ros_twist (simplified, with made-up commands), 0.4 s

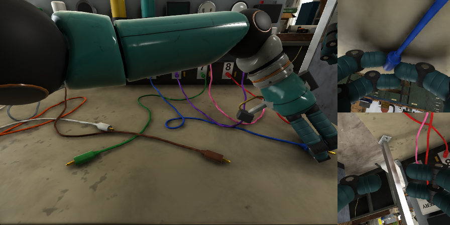R 511 -344 133, 68 0 -73, 26 93 24, 25, tips 0 -22 130, 12 21 131, -12 20 131. L 398 -263 8, -32 -59 -74, 94 -30 -17, 0, tips 0 9 129, 12 -15 131, -12 1 126. Base. Head 0 29. Camera 191 0 192, 88 0 -48, 0 -100 0

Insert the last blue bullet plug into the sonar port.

right_twist: {linear: {x: 0.000, y: 0.000, z: 0.000}, angular: {x: 0.00, y: 0.00, z: 0.00}}
right_gripper: {position: 0.025}
right_thumb: {thumb_x: 0.000, thumb_y: 0.000, thumb_z: 0.000}
right_index: {index_x: 0.000, index_y: 0.000, index_z: 0.000}
right_middle: {middle_x: 0.000, middle_y: 0.000, middle_z: 0.000}
left_twist: {linear: {x: 0.001, y: -0.001, z: 0.017}, angular: {x: 0.00, y: 0.00, z: 0.00}}
left_gripper: {position: 0.000}
left_thumb: {thumb_x: 0.000, thumb_y: 0.000, thumb_z: 0.000}
left_index: {index_x: 0.000, index_y: 0.000, index_z: 0.000}
left_middle: {middle_x: 0.000, middle_y: 0.000, middle_z: 0.000}
cmd_vel: {linear: {x: 0.000, y: 0.000}, angular: {z: 0.000}}
head: {pan: 0.00, tilt: 0.00}
